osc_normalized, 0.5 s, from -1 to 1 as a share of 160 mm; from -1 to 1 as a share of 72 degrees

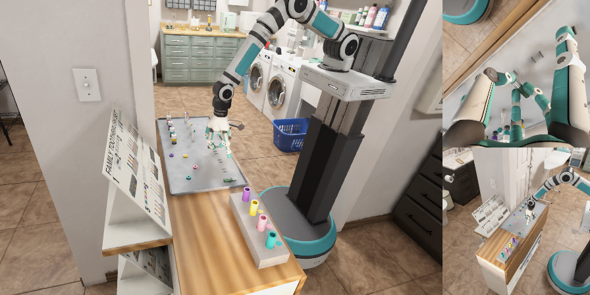R 644 41 51, 3 1 -100, 99 -14 3, 23, tips 0 -17 145, 96 -31 142, 12 17 146, -13 17 146, -100 -32 140. Base. Camera 1023 910 632, -36 -77 -53, -93 37 9

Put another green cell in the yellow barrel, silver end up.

[0.035, 0.532, 0.170, 0.118, -0.164, -0.337, 0.89, 0.000, -0.004, 0.006, 0.000, 0.000, 0.000, -0.006, -0.005, -0.005, 0.000, 0.000, 0.000, 0.000, 0.000, 0.000, 0.000, 0.000, 0.000]
